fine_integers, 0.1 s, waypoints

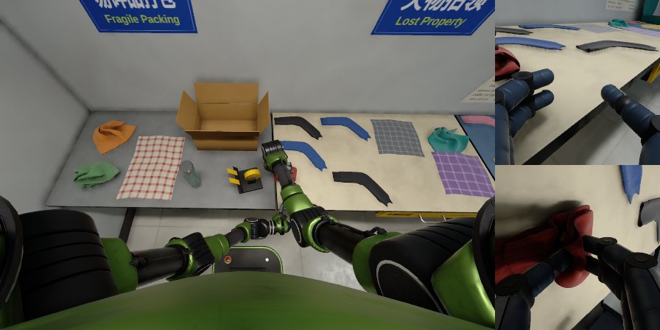R 533 -203 849, 2 -69 -73, 3 -73 69, 4, tips 0 -11 146, 12 10 148, -12 10 148. L 350 -233 846, 67 -74 -9, -74 -67 0, 46, tips 0 32 145, 12 -31 147, -12 -31 146. Base. Head 0 62. Camera 98 -1 1747, 47 0 -88, 0 -100 0
53257,-20334,84875,23828,452,132,438,0,-1128,14618,1151,1033,14811,-1151,1007,14808,35015,-23268,84570,18123,-8086,16628,4621,0,3229,14532,1151,-3110,14660,-1152,-3094,14642,0,0,0,1,10836

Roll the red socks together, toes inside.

53089,-20065,84639,25405,479,103,1432,0,-2126,14566,1151,2043,14712,-1152,2016,14710,35012,-23297,84566,18190,-8077,16594,4729,0,3220,14535,1152,-3128,14659,-1152,-3134,14642,10,-31,0,28,10831
